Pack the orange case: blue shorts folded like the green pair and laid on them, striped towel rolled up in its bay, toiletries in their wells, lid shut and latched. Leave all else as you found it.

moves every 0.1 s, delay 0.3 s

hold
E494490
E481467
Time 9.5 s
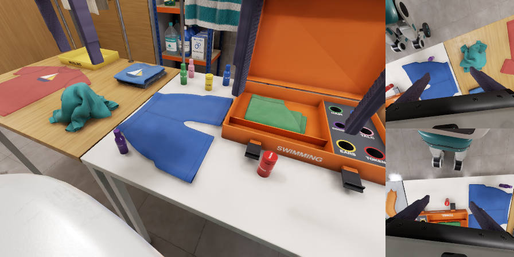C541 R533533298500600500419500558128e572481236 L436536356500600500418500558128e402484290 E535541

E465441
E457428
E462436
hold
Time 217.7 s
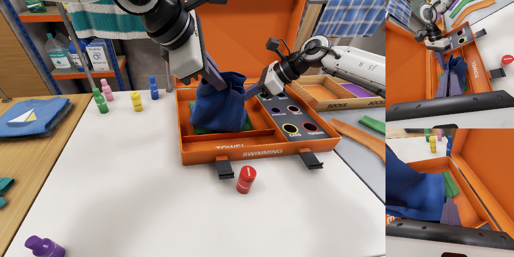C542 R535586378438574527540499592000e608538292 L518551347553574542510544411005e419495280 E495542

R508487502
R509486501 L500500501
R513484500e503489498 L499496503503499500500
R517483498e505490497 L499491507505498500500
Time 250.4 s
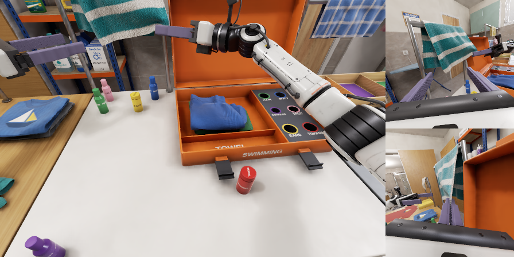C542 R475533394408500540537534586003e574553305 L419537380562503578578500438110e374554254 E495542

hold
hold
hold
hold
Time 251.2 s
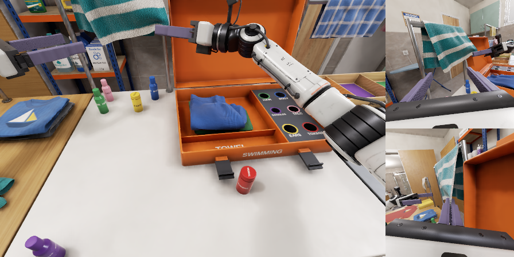C542 R475533394408500540537534586003e574553305 L419537380562503578578500438110e374554254 E495542

L514507511504501497500
L514506511504501497500
L512504512503501497497
L512502512503501497500
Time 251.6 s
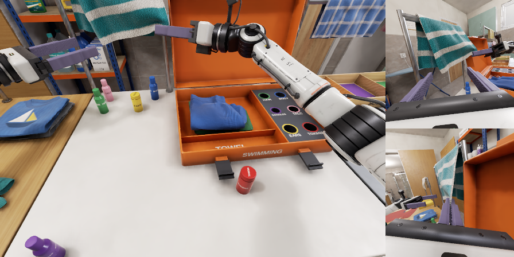C542 R475533394408500540537534586003e574553305 L425541385565497576576500435108e379559260 E495542

L513500512502501498500e516509515
L512500513
L512500513501500500500
L512499512
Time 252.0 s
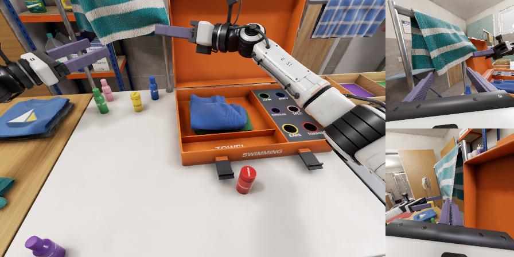C542 R475533394408500540538534586003e574553305 L431543390566490575575500434104e385564266 E495542

L511499513501500499500
L511499513
L511499513
L511498513500499499500
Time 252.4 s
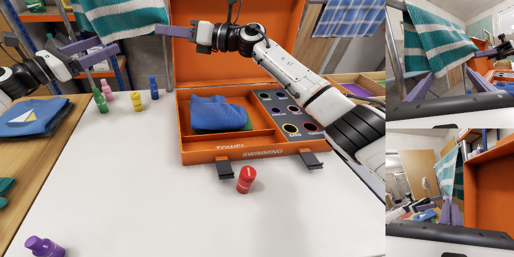C542 R475533394408500540538534586003e574553305 L436542396566489574575500433104e391565272 E495542

L511498513501499499500
L510499512
L506499508
hold
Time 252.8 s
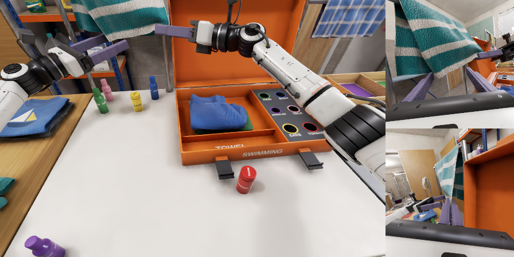C542 R475532394408500540538534586003e574553305 L441542401566487574575500433104e397564277 E495542

hold
hold
hold
hold
